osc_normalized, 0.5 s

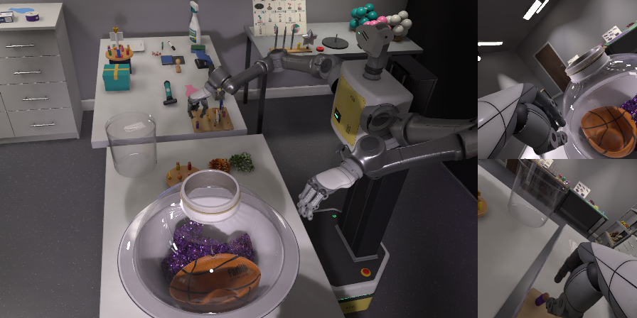R 656 -445 83, 4 0 -100, 100 -1 4, 16, tips 15 28 134, 16 73 135, 7 47 80, -11 44 71. L 505 551 397, 39 15 -91, -85 -31 -42, 8, tips 17 -38 134, 25 -62 136, 7 -63 135, -12 -64 131. Base. Camera 908 1290 1204, -21 -76 -62, -97 23 5

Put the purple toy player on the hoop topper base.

[-0.001, -0.007, -0.275, 0.000, 0.000, 0.000, 0.70, 0.000, 0.000, 0.000, 0.000, 0.000, 0.000, 0.000, 0.000, 0.000, 0.000, 0.000, 0.000, -0.001, 0.002, 0.000, 0.000, 0.000, 0.000, 0.84, 0.000, 0.000, 0.000, 0.000, 0.000, 0.000, 0.000, 0.000, 0.000, 0.000, 0.000, 0.000, 0.000, 0.000, 0.000]
